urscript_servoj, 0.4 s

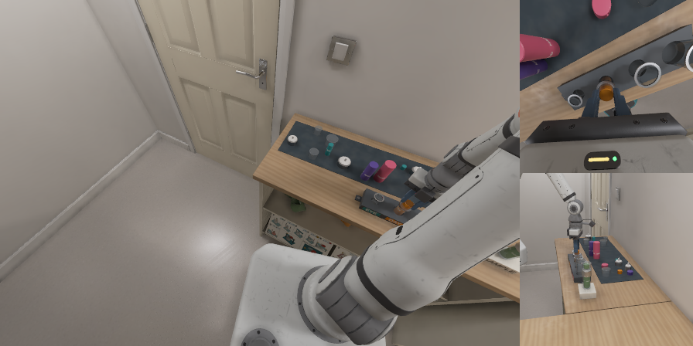R joints 36 23 126 0 32 0, 395 -244 956, 0 0 -100, -59 -81 0, 25. Torso joints 549. Base. Camera -7 166 1568, 55 12 -83, 22 -98 0
servoj([0.6307, 0.3931, 2.1949, 0.0059, 0.5544, -0.0061])
rq_move(197)
set_torso([0.549])
set_base([0.000, 0.000, 0.0000])

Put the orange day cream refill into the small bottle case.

servoj([0.6305, 0.4052, 2.1981, 0.0058, 0.5374, -0.0058])
rq_move(211)
set_base([0.000, 0.000, -0.0005])
